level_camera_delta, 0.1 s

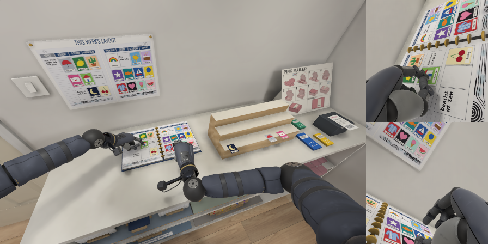R -32 527 403, -22 68 70, -10 -73 67, 10, tips 15 29 125, 15 64 125, 7 44 74, -10 40 66, -22 39 60. L -254 587 437, 3 100 5, -55 6 -83, 0, tips 33 -78 94, 27 -106 123, 6 -41 64, -10 -37 59, -22 -38 54. Base. Head -9 42. Camera 605, 0 67 74, 100 0 0

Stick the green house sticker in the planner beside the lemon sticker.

R553495494498498498501t500499500i500499500m500500500r500500500l501500500 L501505499498500501500t500500500i502495498m500500500r500500500l500500501 B500500500
